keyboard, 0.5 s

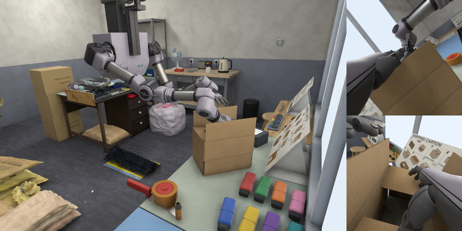R 234 463 993, 0 90 43, 100 -4 9, 96, tips 10 -37 106, 29 132 104, 5 133 105, -18 121 109, -45 125 81. L 218 410 1132, 0 81 -59, 0 59 81, 30, tips 56 -104 74, 30 -143 97, 5 -153 102, -20 -145 98, -44 -122 85. Base. Camera 646, -1 35 94, 100 3 0

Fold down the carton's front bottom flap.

R> thumb 5 -1 0 ring -1 6 -3 L> a4 f35 s23 k5
